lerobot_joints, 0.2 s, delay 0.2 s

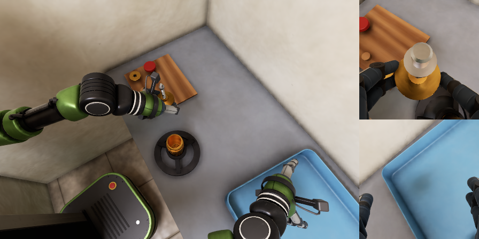R joints 24 8 90 44 -48 85, 655 -432 972, 57 -36 -74, -69 -69 -21, 126, tips 0 -75 146, 12 74 147, -12 74 147. L joints -30 4 102 4 -54 124, 578 1 977, 56 22 -80, 33 -94 -3, 50, tips 0 33 144, 12 -34 146, -12 -34 146. Torso joints 734. Base. Camera 428 -285 1522, 24 34 -91, 75 -66 -5
{"right_j1.pos": 24.4, "right_j2.pos": 8.1, "right_j3.pos": 90.4, "right_j4.pos": 44.2, "right_j5.pos": -48.2, "right_j6.pos": 84.5, "right_grip.pos": 100, "right_thumb_x.pos": 0.0, "right_thumb_y.pos": -74.9, "right_thumb_z.pos": 145.6, "right_index_x.pos": 11.5, "right_index_y.pos": 73.6, "right_index_z.pos": 146.7, "right_middle_x.pos": -11.5, "right_middle_y.pos": 73.6, "right_middle_z.pos": 146.7, "left_j1.pos": -30.0, "left_j2.pos": 3.6, "left_j3.pos": 101.7, "left_j4.pos": 4.3, "left_j5.pos": -54.3, "left_j6.pos": 124.1, "left_grip.pos": 40, "left_thumb_x.pos": 0.0, "left_thumb_y.pos": 32.9, "left_thumb_z.pos": 143.7, "left_index_x.pos": 11.5, "left_index_y.pos": -34.4, "left_index_z.pos": 146.3, "left_middle_x.pos": -11.5, "left_middle_y.pos": -34.4, "left_middle_z.pos": 146.0, "t1.pos": 734.4, "forward.pos": 0.0, "left.pos": 0.0, "turn_left.pos": 0.0}

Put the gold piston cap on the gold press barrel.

{"right_j1.pos": 24.4, "right_j2.pos": 8.1, "right_j3.pos": 90.4, "right_j4.pos": 44.2, "right_j5.pos": -48.3, "right_j6.pos": 84.5, "right_grip.pos": 100, "right_thumb_x.pos": 0.0, "right_thumb_y.pos": -74.8, "right_thumb_z.pos": 145.6, "right_index_x.pos": 11.5, "right_index_y.pos": 73.6, "right_index_z.pos": 146.8, "right_middle_x.pos": -11.5, "right_middle_y.pos": 73.6, "right_middle_z.pos": 146.8, "left_j1.pos": -48.2, "left_j2.pos": 9.9, "left_j3.pos": 95.3, "left_j4.pos": -22.1, "left_j5.pos": -58.8, "left_j6.pos": 157.6, "left_grip.pos": 28, "left_thumb_x.pos": 0.0, "left_thumb_y.pos": -12.6, "left_thumb_z.pos": 121.0, "left_index_x.pos": 11.5, "left_index_y.pos": 6.4, "left_index_z.pos": 131.3, "left_middle_x.pos": -11.5, "left_middle_y.pos": 6.3, "left_middle_z.pos": 131.0, "t1.pos": 734.5, "forward.pos": 0.1, "left.pos": 0.0, "turn_left.pos": 0.0}
